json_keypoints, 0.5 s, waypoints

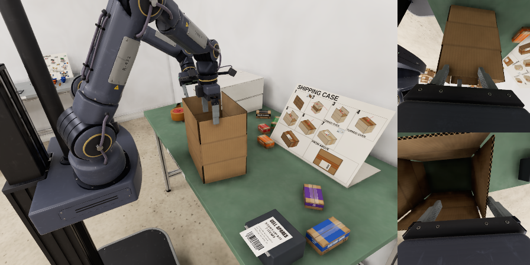R 458 -91 276, 0 -1 -100, -14 -99 1, 110. L 501 138 271, -11 -70 -71, 99 -15 0, 70. Base. Camera 131 -784 621, 32 82 -48, 91 -41 -9
{"right": {"points": [458.7, -89.8, 395.8, 467.5, -26.2, 275.3, 448.7, -154.9, 276.2]}, "left": {"points": [513.6, 222.3, 356.2, 545.5, 131.7, 271.2, 456.1, 145.2, 271.3]}, "base": [0.0, 0.0, 0.000]}

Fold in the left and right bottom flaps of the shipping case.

{"right": {"points": [464.4, -47.5, 383.5, 473.5, 16.3, 263.2, 454.7, -112.4, 263.8]}, "left": {"points": [505.6, 170.9, 341.7, 537.5, 80.3, 256.8, 448.1, 93.8, 256.9]}}
